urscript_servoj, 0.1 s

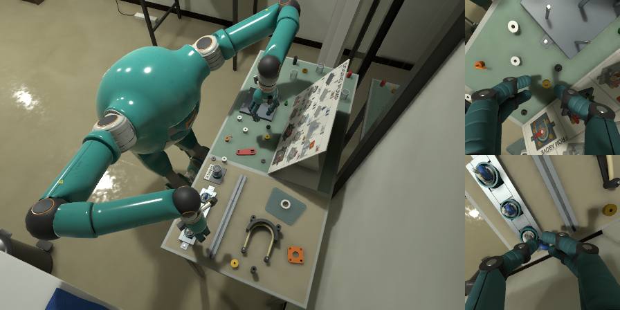R joints 143 93 -103 118 109 -84 63, 453 -286 99, 0 0 -100, 98 -20 0, 7, tips 0 -14 145, 12 7 146, -12 15 147. L joints 132 88 -80 135 -68 88 132, 375 204 112, 0 0 -100, 55 84 0, 30, tips 0 24 145, 12 -23 147, -12 -23 147. Torso joints 319. Base. Camera 690 -416 965, -30 41 -86, 81 59 0
servoj([2.5001, 1.6237, -1.7970, 2.0659, 1.8942, -1.4663, 1.0943]) # right
rq_move(240) # right
set_thumb([0.000, -0.014, 0.145]) # right
set_index([0.012, 0.007, 0.146]) # right
set_middle([-0.012, 0.015, 0.147]) # right
servoj([2.3101, 1.5341, -1.3899, 2.3509, -1.1890, 1.5336, 2.3101]) # left
rq_move(195) # left
set_thumb([0.000, 0.024, 0.145]) # left
set_index([0.012, -0.023, 0.147]) # left
set_middle([-0.012, -0.023, 0.147]) # left
set_torso([0.319])
set_base([0.000, 0.000, 0.0000])

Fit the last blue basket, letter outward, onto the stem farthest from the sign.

servoj([2.5455, 1.6519, -1.8659, 2.1161, 1.8831, -1.4375, 1.4467]) # right
rq_move(246) # right
set_thumb([0.000, -0.013, 0.145]) # right
set_middle([-0.012, 0.013, 0.146]) # right
set_thumb([0.000, 0.024, 0.146]) # left
set_base([0.000, 0.000, -0.0001])
